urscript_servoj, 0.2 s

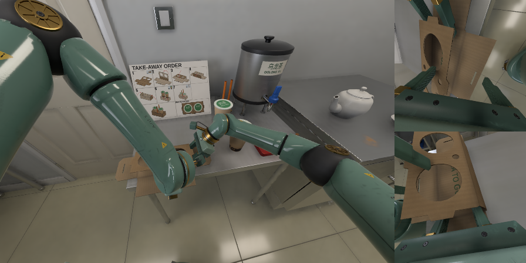R joints 82 7 -89 63 -88 69 -86, 515 101 17, -23 62 -75, 94 35 0, 48. L joints 128 9 -136 134 93 -82 80, 398 144 55, 39 29 -88, -83 -31 -47, 110. Torso joints 251. Base. Camera 184 12 489, 71 11 -69, 15 -99 0
servoj([1.4397, 0.1231, -1.5455, 1.1077, -1.5301, 1.2128, -1.4988]) # right
rq_move(143) # right
servoj([2.2411, 0.1543, -2.3666, 2.3324, 1.6275, -1.4373, 1.3996]) # left
rq_move(0) # left
set_torso([0.251])
set_base([0.000, 0.000, 0.0000])

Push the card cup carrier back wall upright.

servoj([1.4365, 0.1163, -1.5491, 1.0961, -1.5338, 1.2098, -1.5005]) # right
servoj([2.1883, -0.0415, -2.4648, 2.3226, 1.5370, -1.5666, 1.7208]) # left
set_base([0.000, 0.000, -0.0004])
